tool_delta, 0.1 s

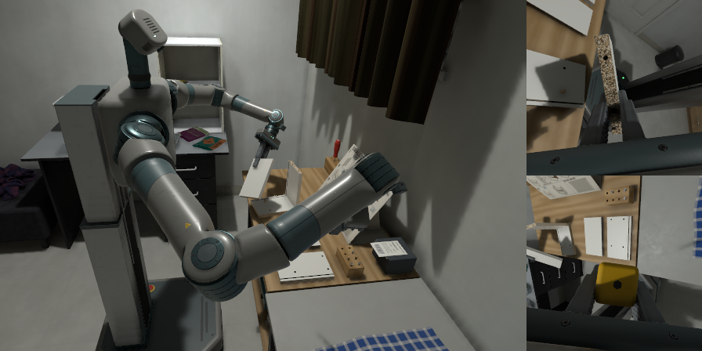R 205 518 680, -8 84 53, -1 53 -85, 42. L 3 715 1342, -32 66 -68, -67 -67 -33, 16. Base. Camera 909, 2 50 87, 100 -4 0

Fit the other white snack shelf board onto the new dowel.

R500500499500500500490 L523503496526473512484 B500500500
